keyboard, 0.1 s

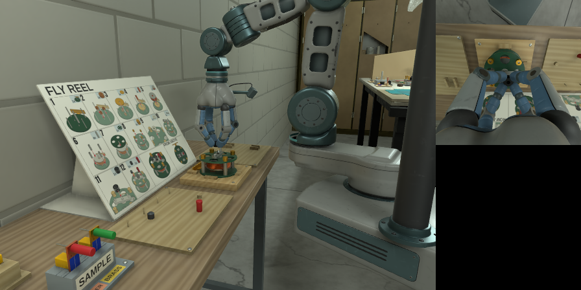R -4 210 874, 0 100 0, -89 0 -46, 15, tips 0 -17 157, 18 0 157, 0 17 158, -17 0 157. Base. Camera 317, 0 25 97, 100 1 0

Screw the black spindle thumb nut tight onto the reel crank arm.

> d1 w1 q1 x15
